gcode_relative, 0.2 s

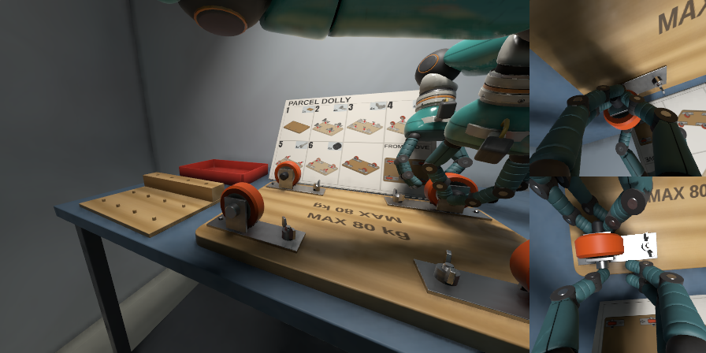R 569 -267 59, -32 10 -94, 35 94 -1, 22, tips 0 -20 146, 12 18 147, -12 19 147. L 494 -259 59, 38 -14 -91, 67 72 17, 3, tips 0 12 145, 12 0 144, -12 -15 147. Base. Camera 191 12 158, 96 12 -25, 13 -99 0

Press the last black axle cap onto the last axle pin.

T1 G91 G1 X0.0 Y0.0 Z0.0 A0.0 B0.0 C0.0 S22.0
T2 G91 G1 X0.0 Y0.0 Z0.0 A0.0 B0.0 C0.0 S0.4
T2 M100 (thumb) 0.0 5.1 2.3
T2 M100 (index) 0.0 -2.8 1.5
T2 M100 (middle) 0.0 -3.9 2.0
